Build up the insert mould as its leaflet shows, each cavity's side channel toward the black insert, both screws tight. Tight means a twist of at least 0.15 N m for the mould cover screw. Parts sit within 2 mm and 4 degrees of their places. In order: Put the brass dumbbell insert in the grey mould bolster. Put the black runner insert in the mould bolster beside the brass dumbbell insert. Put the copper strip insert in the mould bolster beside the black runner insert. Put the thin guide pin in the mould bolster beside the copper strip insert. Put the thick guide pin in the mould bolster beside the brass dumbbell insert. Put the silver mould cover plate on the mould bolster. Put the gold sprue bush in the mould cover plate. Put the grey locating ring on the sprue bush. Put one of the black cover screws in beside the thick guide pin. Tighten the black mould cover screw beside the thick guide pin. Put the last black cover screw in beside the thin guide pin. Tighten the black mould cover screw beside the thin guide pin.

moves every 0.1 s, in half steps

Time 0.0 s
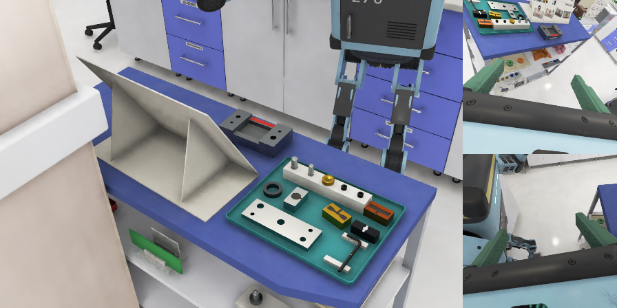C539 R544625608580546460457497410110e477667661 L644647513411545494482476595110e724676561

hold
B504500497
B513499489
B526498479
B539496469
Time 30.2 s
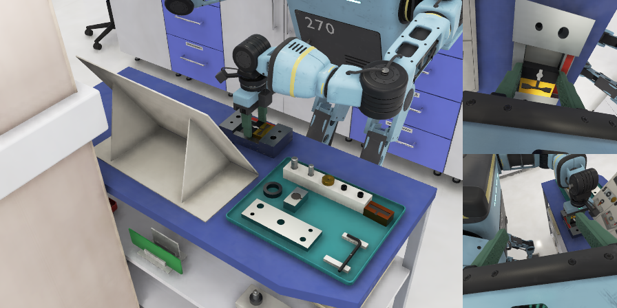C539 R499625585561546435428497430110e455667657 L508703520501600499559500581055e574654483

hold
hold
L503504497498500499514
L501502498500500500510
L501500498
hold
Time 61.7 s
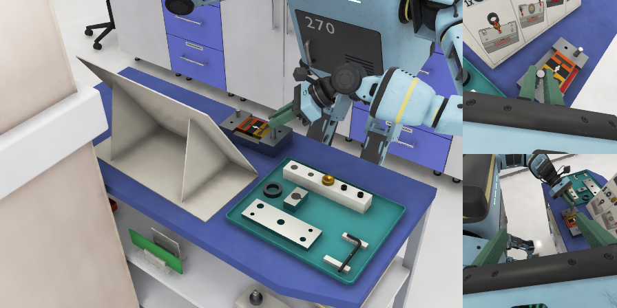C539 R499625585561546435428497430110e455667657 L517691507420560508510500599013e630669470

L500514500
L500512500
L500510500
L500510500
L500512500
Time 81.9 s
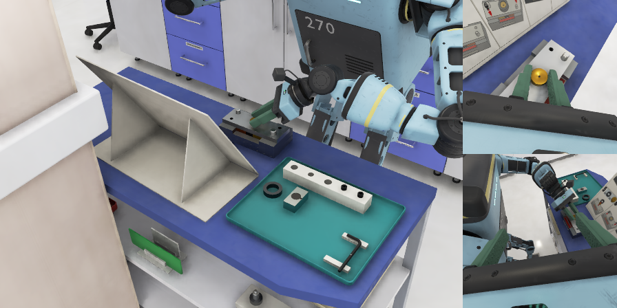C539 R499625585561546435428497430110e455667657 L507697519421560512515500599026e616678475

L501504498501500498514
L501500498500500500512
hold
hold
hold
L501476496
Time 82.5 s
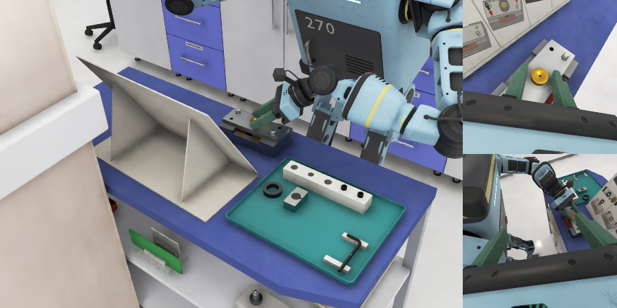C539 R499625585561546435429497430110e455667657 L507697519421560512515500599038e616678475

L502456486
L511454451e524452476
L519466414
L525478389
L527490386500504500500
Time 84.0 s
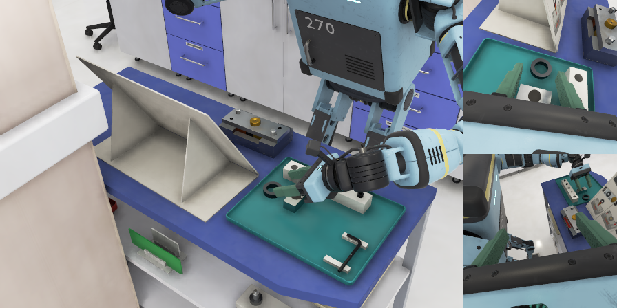C539 R499625585561546435428497430110e455667657 L522700463431554549557500582054e628671471

L502516501
hold
hold
L485502511
L471504525501502498500
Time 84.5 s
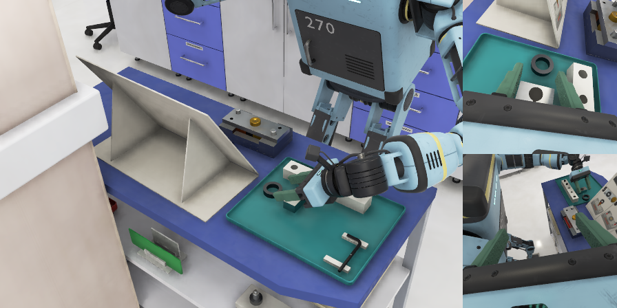C539 R499625585561546435428497430110e455667657 L521702464431554548558500582054e627672472

L466510534
L471518528
L483522517
L495522506
L500514500
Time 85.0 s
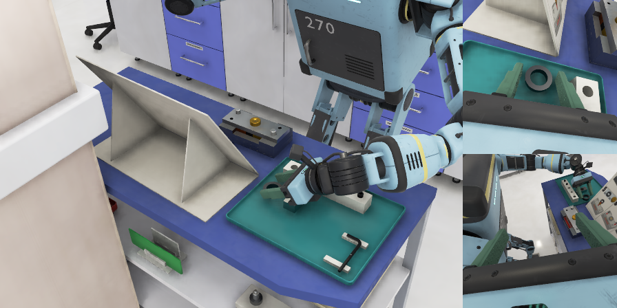C539 R499625585561546435428497430110e455667657 L515707469432554549558499581054e623674473

hold
L500500500
L500500500500500500478
hold
hold
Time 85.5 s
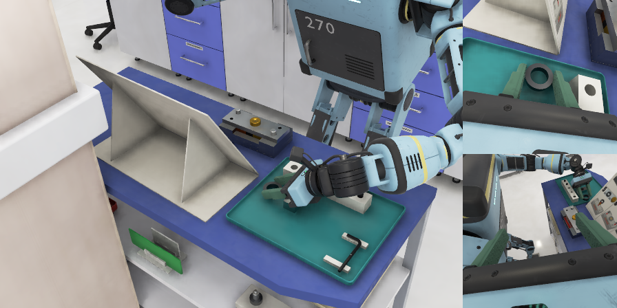C539 R499625585561546435428497430110e455667657 L515708469432554549558499581043e623675473

hold
hold
hold
L500474500
L502448501
L506420508499496502500
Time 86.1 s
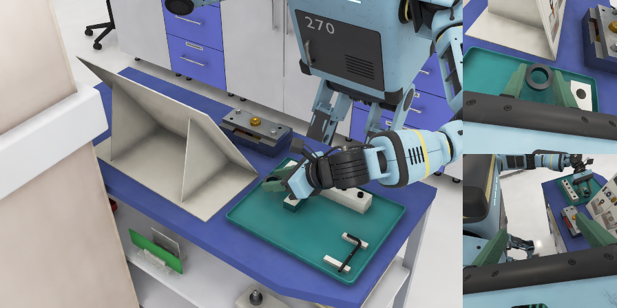C539 R499625585561546435428497430110e455667657 L515700470432554549558499581042e623672472

L513410522500490500500
L522428551500482500500
L528462580500476500500
L517484599502474501500
L496490602502476501500
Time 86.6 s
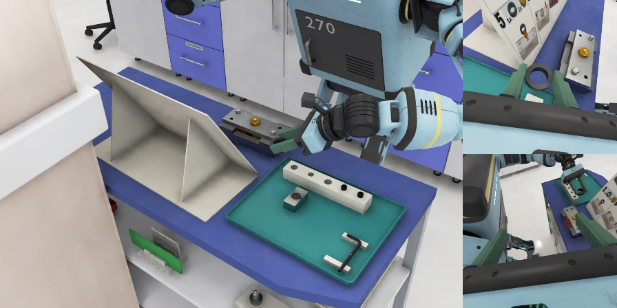C539 R499625585561546435429497430110e455667657 L519688488424555534541500591042e637665470

L479494601502478501500
L471496597503476500500
L468500594501476498500
L466506595500476500500
L466512585500476500500e424558524
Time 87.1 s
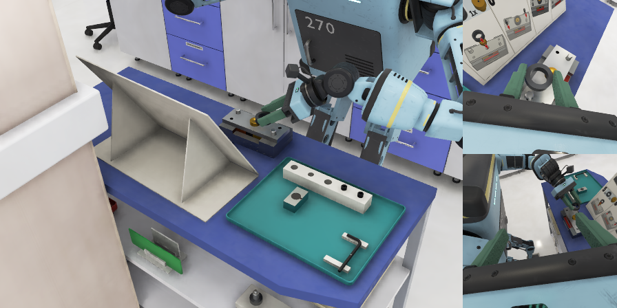C539 R499625585561546436429497430110e455667657 L511689513418555516520500598042e626672472

L476522558502484501500
L488528532
L498520511500498500500
hold
hold
hold
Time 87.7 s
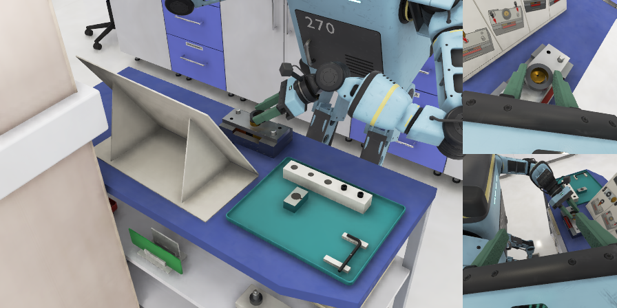C539 R499625585561546435428497430110e455667657 L509693519418555511514500599042e619680476

L496500499
L493502499
L489504501
L489506501502500501500
L494508500
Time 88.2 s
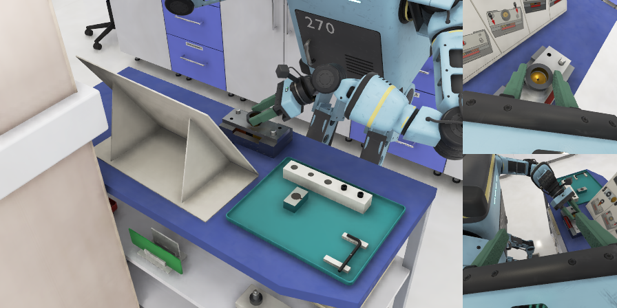C539 R499625585561546435428497430110e455667657 L506694519417555512514500599042e617681476

L500510500
L500512500
L500514500
L500510500
L500510500
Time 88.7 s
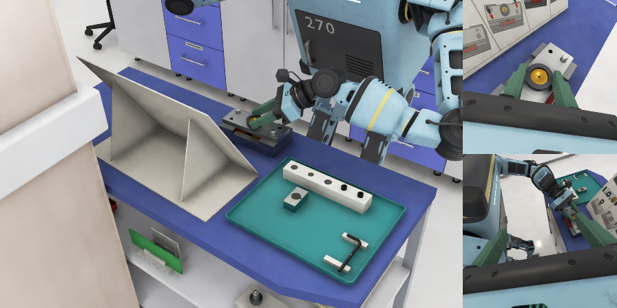C539 R499625585561546435428497430110e455667657 L506697519417555512514500599042e618682477

L500508500
hold
L500500500500500500500
hold
hold
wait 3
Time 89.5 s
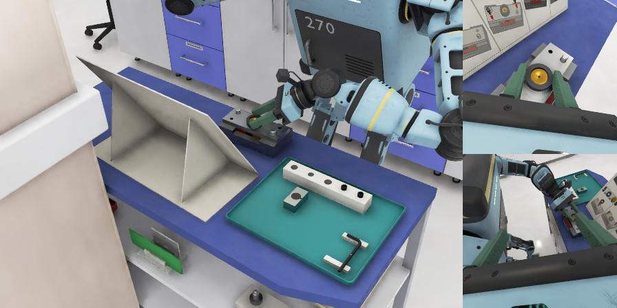C539 R499625585561546435428497430110e455667657 L506697519417554512514500599042e618683477

L500500500501500498514
L500500500500500497512
hold
hold
hold
hold
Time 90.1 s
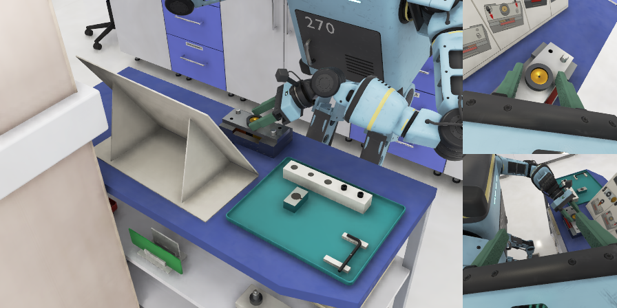C539 R499625585561546435428497430110e455667657 L506697519418555512514500599054e618682477

L501476496
L508454488500496500500
L527452460499484492500
L549464431500470482500e524458476
L559480419499454473500e516460479
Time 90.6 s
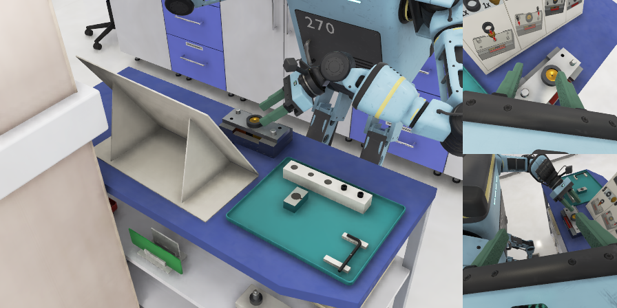C539 R499625585561546435429497430110e455667657 L514687509422562499498500600054e620676473

L561494418502442467500e497468485
L559502419506438466500e488472490
L561506421510436464467
L564506423513436466500
L565506424518434468500
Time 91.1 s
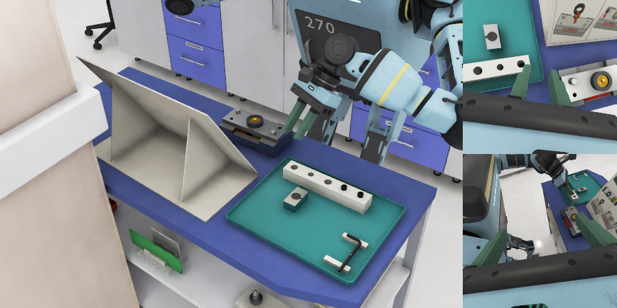C539 R499625585561546435428497430110e455667657 L531687488455584469444500583022e619669470

L567506426521434470500e503468487
L566506430524436473500e517446480
L566506430527436475500e528434480
L565506432530436478500e536432483
L562506435533436483500e539448489
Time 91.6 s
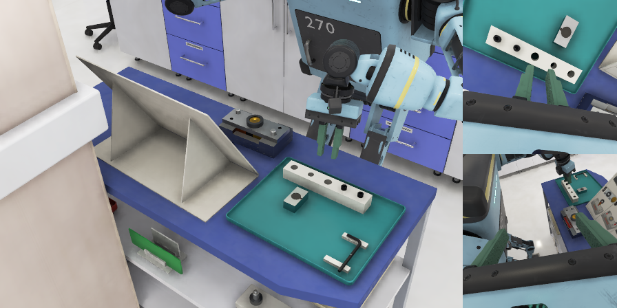C539 R499625585561546435428497430110e455667657 L549688470492597476407502537021e624655466

L561506436533436489500e541466496
L559512438531440492500e545476500
L555514439528446495500
L543524453520464499500
L526530470508484499500
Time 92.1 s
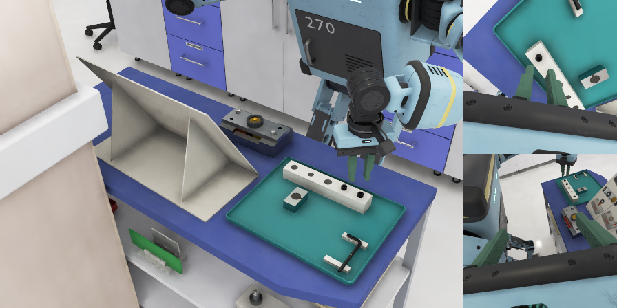C539 R499625585561546435428497430110e455667657 L562693456502600500400502493021e635650466

L512520486503494500500
hold
L500500500
hold
L500504500
L498520499499502502500
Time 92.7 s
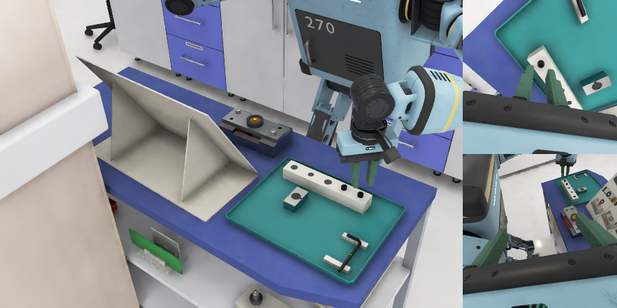C539 R499625585561546435428497430110e455667657 L563694455502600501400502491021e637651467

L498536496
L500538497
L500528500
L500516500500502500500
hold
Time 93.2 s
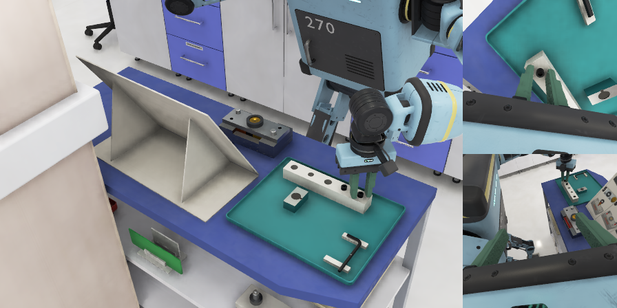C539 R499625585561546435428497430110e455667657 L563702454502600500400502492021e637654467

hold
L500500500500500500479
hold
hold
hold
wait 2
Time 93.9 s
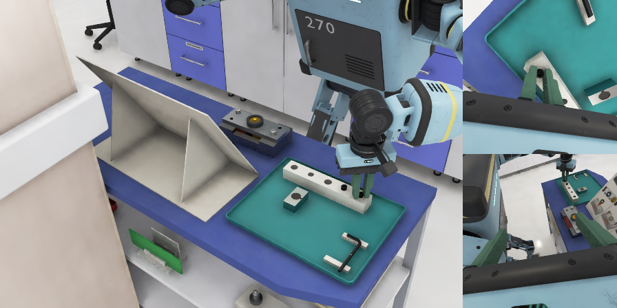C539 R499625585561546435428497430110e455667657 L563702454502600500400502493012e637654467

L500476500
L496452505
L483436525500498500500
L467436551500494500500
L450450573500490500500
